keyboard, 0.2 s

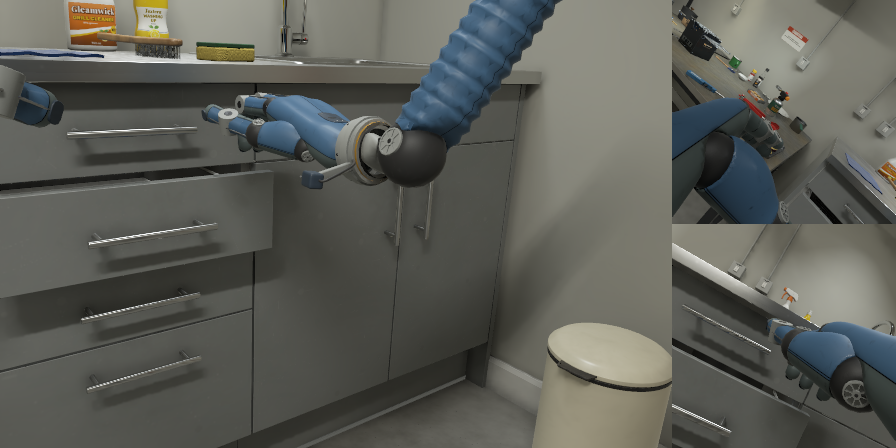R -112 207 933, -48 69 54, -39 -72 58, 0, tips 106 152 127, 41 130 168, 9 135 177, -24 127 169. L -296 40 415, 2 29 96, 100 8 -5, 154, tips 26 17 196, 37 -167 199, 7 -168 200, -22 -169 194. Camera 324, 1 28 96, 100 -5 0

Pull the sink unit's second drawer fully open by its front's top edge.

R> a9 f4 w1 i2 l1
